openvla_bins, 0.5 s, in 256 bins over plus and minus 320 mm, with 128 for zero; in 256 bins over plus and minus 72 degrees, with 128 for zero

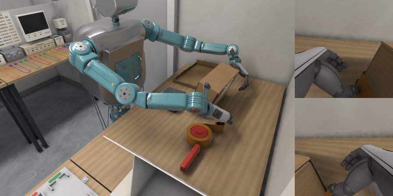R 341 73 859, 34 7 94, 79 52 -32, 54, tips 21 11 125, 21 80 125, 4 80 125. L 504 -72 1051, -50 86 -9, -84 -46 27, 51, tips 19 -14 124, 21 -80 125, 4 -80 125. Base. Camera 645, -6 -82 -57

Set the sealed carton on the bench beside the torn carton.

128 128 128 128 129 128 136 124 125 128 128 128 128 128 128 128 128 128 128 128 128 128 150 127 128 128 128 128 128 128 128 128 128 128 128
